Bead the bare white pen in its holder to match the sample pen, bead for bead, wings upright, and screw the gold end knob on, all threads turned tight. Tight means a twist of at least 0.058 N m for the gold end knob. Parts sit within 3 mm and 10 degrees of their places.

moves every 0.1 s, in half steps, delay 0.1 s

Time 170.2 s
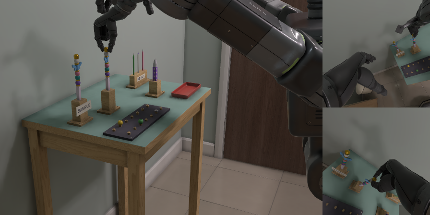C522 R455573574500600500409500541003t516534625i516560625m507544574r490540566l478541559e551524594 L479533503500600500597500474096t515512623i521394624m504394625r487393622l472396602e509511422

Rt496497500i502504500
Rt490500500i507500500
Rt487504500i511496500
Rt489506500i511494500
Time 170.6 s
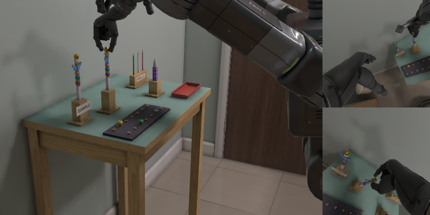C522 R455573574500600500409500541009t512530624i518565625m507544574r490540566l478541559e551524594 L479533503500600500597500474096t515512623i521394624m504394625r487393622l472396602e509511422

Rt495507500i505494500
Rt502508500i499493499
Rt506508499i495492498
Rt507505500
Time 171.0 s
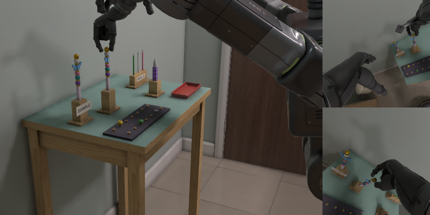C522 R455573574500600500409500541000t503538624i527558625m507544574r490540566l478541559e551524594 L479533503500600500597500474096t515512623i521394624m504394625r487393622l472396602e509511422

Rt506503500i497496499
Rt506503500i497496499
Rt507503499i497497499
Rt508503498i496497498
